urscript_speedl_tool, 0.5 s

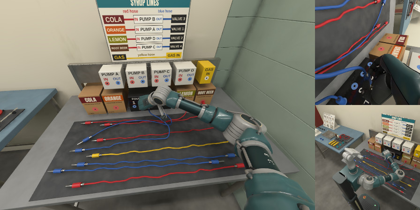R -55 464 521, 11 68 72, -96 26 -10, 5, tips 17 32 107, 18 60 108, 7 45 63, -10 43 56, -22 42 51. Base. Head -6 41. Camera 565, 0 66 75, 100 0 0

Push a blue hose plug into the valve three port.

speedl(in_tool([0.052, -0.005, 0.101, 0.01, 0.01, 0.02]), a=5)
rq_move(255)
set_thumb([0.000, 0.000, 0.000])
set_index([0.000, 0.000, 0.000])
set_middle([0.000, 0.000, 0.000])
set_ring([0.000, 0.000, 0.000])
set_little([0.000, 0.000, 0.000])
set_base([0.000, 0.000, 0.000])
set_head([0.00, 0.00])
